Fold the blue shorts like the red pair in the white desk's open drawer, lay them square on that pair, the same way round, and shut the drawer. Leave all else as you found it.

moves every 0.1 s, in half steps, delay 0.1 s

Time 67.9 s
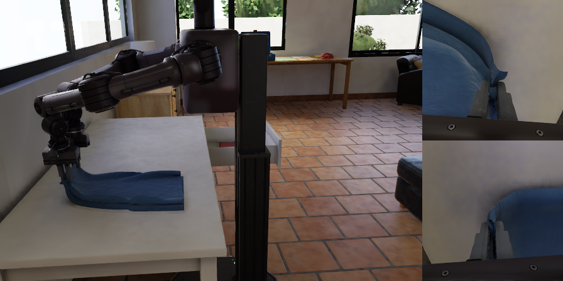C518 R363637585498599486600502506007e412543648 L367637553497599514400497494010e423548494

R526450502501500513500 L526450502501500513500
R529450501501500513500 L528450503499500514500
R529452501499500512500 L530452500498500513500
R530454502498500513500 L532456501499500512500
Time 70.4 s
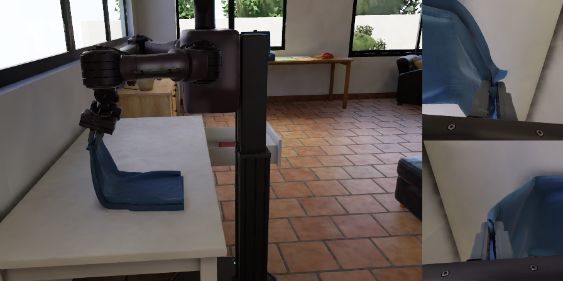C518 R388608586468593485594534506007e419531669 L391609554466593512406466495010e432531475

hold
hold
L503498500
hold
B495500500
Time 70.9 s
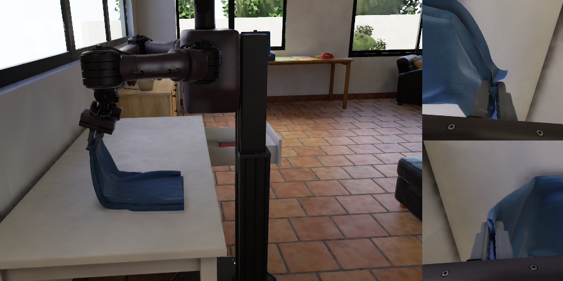C518 R388608586468593485594534506007e419531669 L391609554466593512406466495010e432531475

B484500500
B471500500
B459500500
B449500500
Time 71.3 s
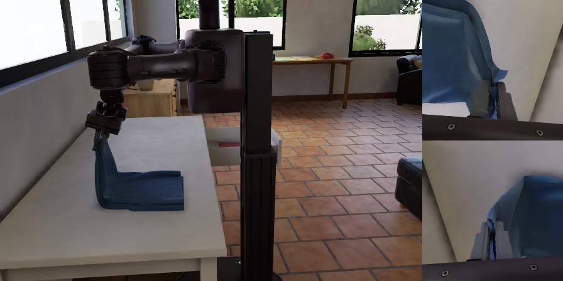C518 R402609587468593485594533506007e430531669 L405609555466593513406466495010e443531476

L507496500499500502500 B442500501
B438500501
B437500500
B440500500
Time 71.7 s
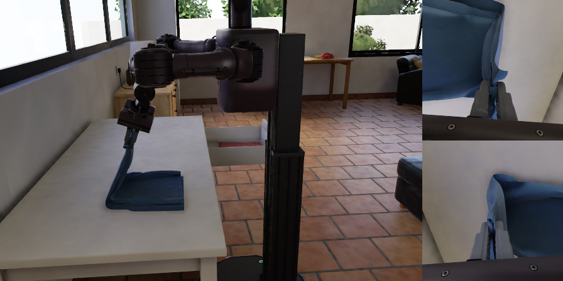C518 R426608588467593485594534506007e457531671 L429608556465593512406466495010e470531478

B445500500
B453500500
B462500500
B474500501
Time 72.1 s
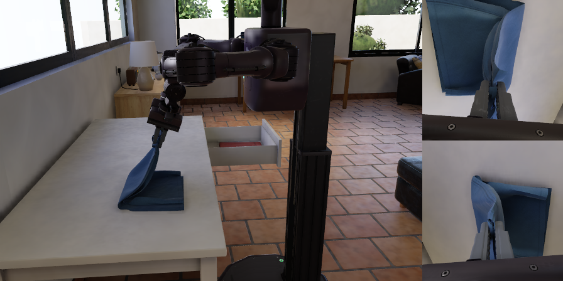C518 R448608590467593485594534506007e478531672 L451608558465593512406466495010e491531479

B487500501
hold
hold
hold
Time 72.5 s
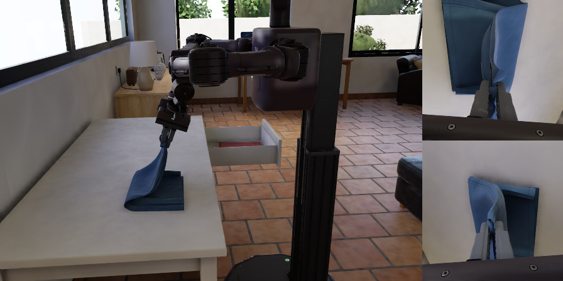C518 R450609590468593485594533506007e481531672 L453609557466593512406466495010e494531479

hold
hold
hold
hold
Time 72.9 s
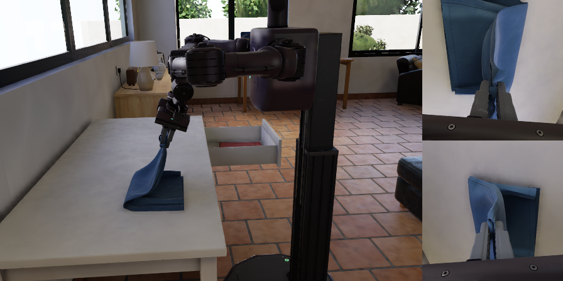C518 R451608590467593485594534506007e481531672 L454608558465593512406466495010e494531479

hold
hold
hold
hold
